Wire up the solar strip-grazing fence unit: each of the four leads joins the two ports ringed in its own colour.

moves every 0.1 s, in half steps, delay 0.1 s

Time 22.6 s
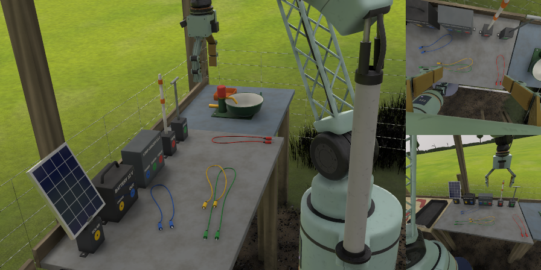C526 R492655699500600500533500594176e549521608

hold
B500504500
B500515500
B500530500
B500543500
B500551500
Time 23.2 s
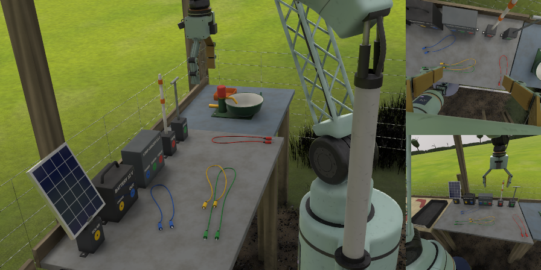C526 R489655691500600499533501594176e547521603

B500555500
B500554500
B500548500
B500538499
B500524499
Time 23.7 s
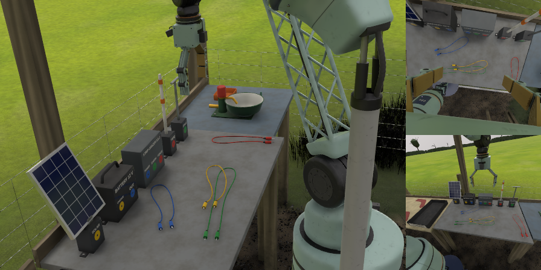C526 R480655665500600500533500594176e538521576

B500510500
hold
hold
hold
hold
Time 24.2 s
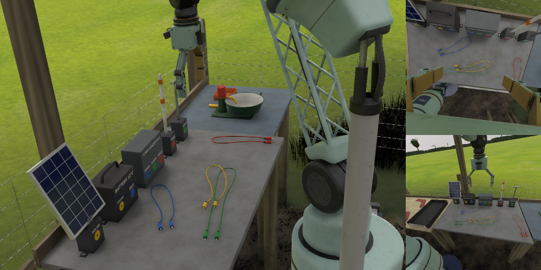C526 R479655662500600500533500594176e536520570

hold
R500504500
R500512500e500512500
R500526500e501528498
R500540500e501540498
R500550500e499544502
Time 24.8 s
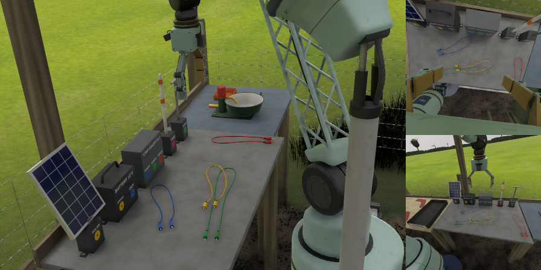C526 R479658662500600500533500594176e536523571

R500552500e498544503
R500546500e499542502
R500540500e501540498
R500540500e501540498
R500540500e501540498
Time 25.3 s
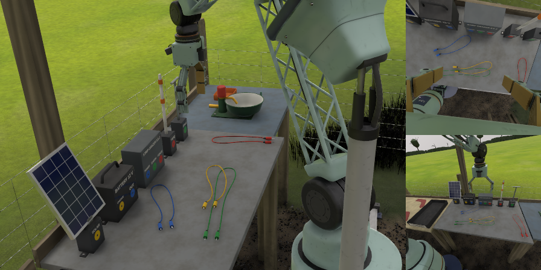C526 R479670662500600500533500594176e535535571

R500540500e500540500
R500538500e500540500
R500542500e500540500
R500540500e500540500
R500538500e501540498
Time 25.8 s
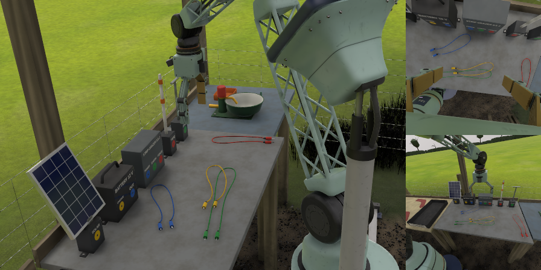C526 R479681662500600500533500594176e535546571

R500536500e501540498
R500532500e502540497
R500520500e502528497
hold
hold
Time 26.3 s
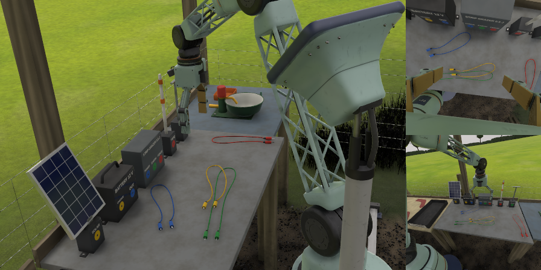C526 R479690662500600500533500594176e536556571

hold
hold
hold
R496504491500490500460
R487508478501476503460
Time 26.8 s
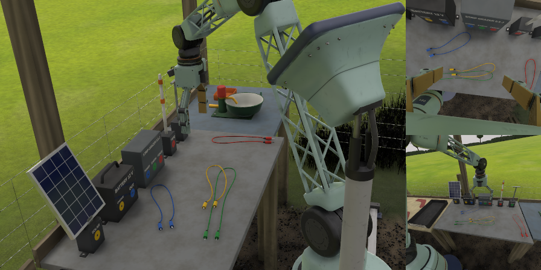C526 R479690662500600500533500594176e536556571

R471518448501452505460
R458530419501432505500
R448540396500420507460
R443544389498418508460
R441548385495418509460
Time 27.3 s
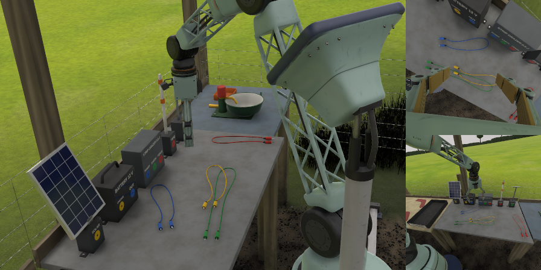C526 R470696645497600500485499599136e534553563

R439552387493418508460
R441554388492416509460
R441560388490416508460
R444566392490416506460
R445572397488418504464
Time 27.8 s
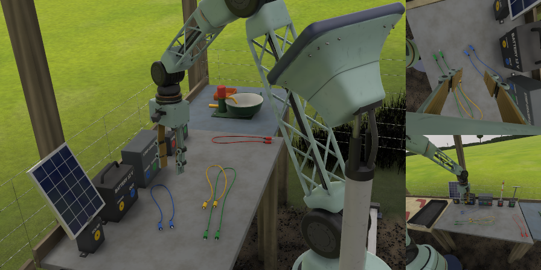C526 R455710615494600493420500560064e526553556

R452580408488420504500
R460584423488426504500
R472580446489438503500
R485568467492454502500
R494544487495472501500
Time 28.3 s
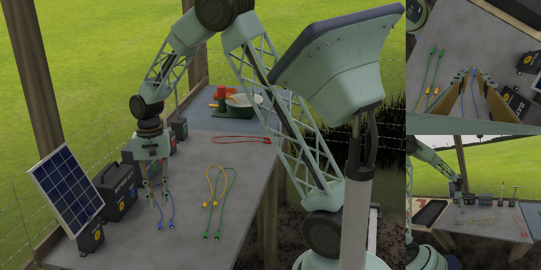C526 R444731593502599484400501493028e507562558

R498522496496488502500
R500506500498496503500
hold
hold
hold
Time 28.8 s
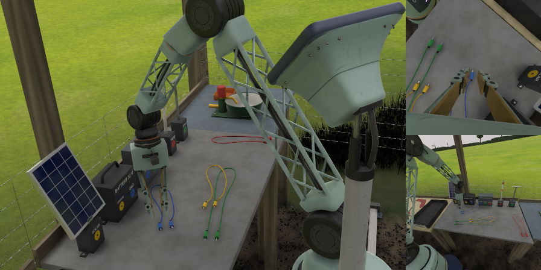C526 R443737591504598481402500479028e502565561

hold
R497520512
R496544523
R496566526
R498570520
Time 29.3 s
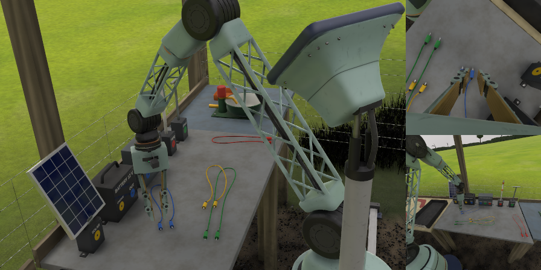C526 R443744594504598481402500480028e500567564

R499554513
R500530504
R500508500
hold
hold
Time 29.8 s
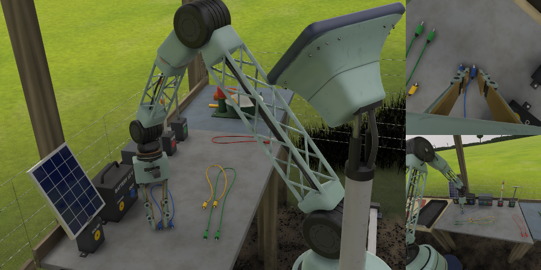C526 R442753596504598481402500480028e494574571

R500500500500502500472
hold
R500500500500500500500
hold
hold
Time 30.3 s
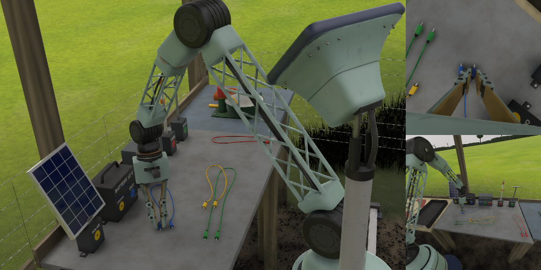C526 R442753596504598481402500480013e494574570

hold
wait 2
R500492500500510500500
R501480503500524500500
R505454519500548500500
R509436543500568500500
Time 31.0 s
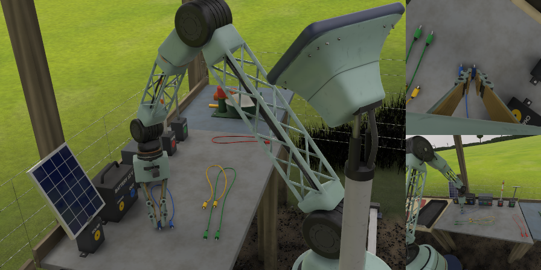C526 R442751596502598481401500489012e495573570

R514436574500580500500
R516454598500582500500
R518472614498582499500
R517482620500584500500
R514492620503584499500
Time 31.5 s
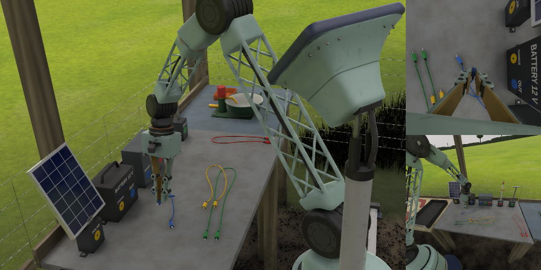C526 R446738617490598483417501556012e510567574

R510498620504584500500
R503506620505582499500
R497514617505582499500
R483522606505578499500
R471528592505572499500
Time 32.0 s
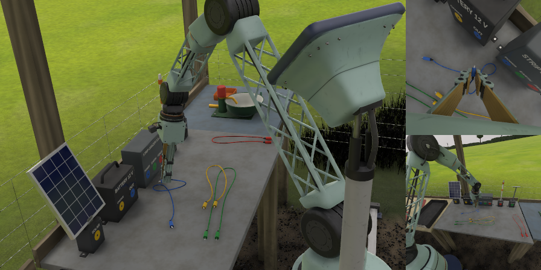C526 R447737649482598494481502598012e514572587

R457526568505560499500
R451516543506548501500
R460506520506532501500
R477504507504516500500
R490502501
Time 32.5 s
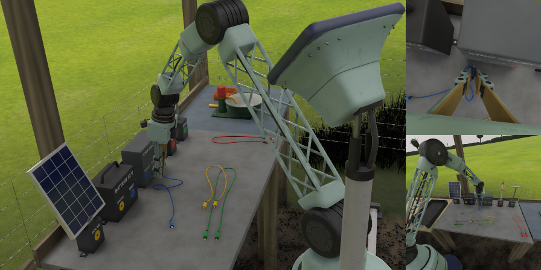C526 R438742664483598505531501595012e507579593

hold
hold
hold
hold
R495502501500502500500
R489502503
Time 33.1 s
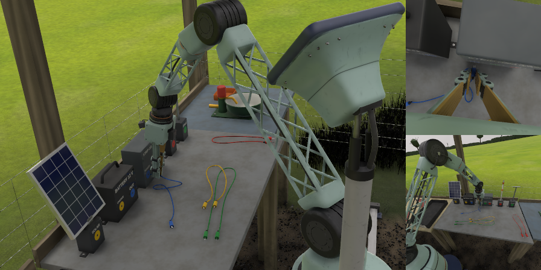C526 R436742665482598506533500594012e506579592

R486502503
R485500505
R485500505
R485500505
R484500507
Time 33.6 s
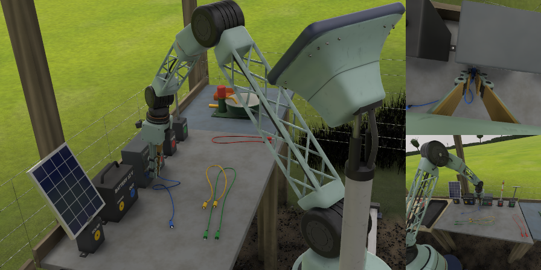C526 R433743666483598506534500594012e504581593

R481500508
R481500508
R485500505502500504500
hold
hold
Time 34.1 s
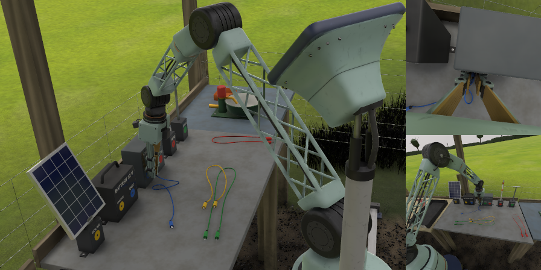C526 R432742666485599505534500594012e502582594

R492500505
R498500503
R500500500
R500500500
hold
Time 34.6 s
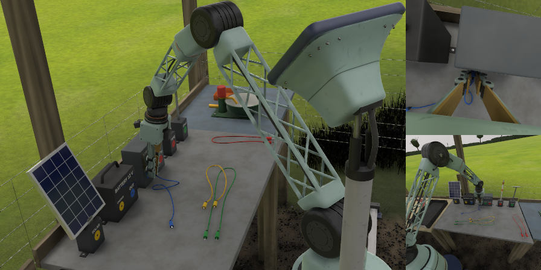C526 R432743666482598506533500594012e504581593

hold
R500500500500500500515
hold
hold
hold
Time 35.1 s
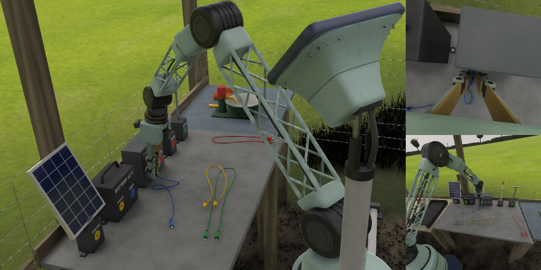C526 R432743666483598506534500594027e503581593

R501496498
R503488499
R510468495500494500500
R523444486500484500500
R533434468499468502500
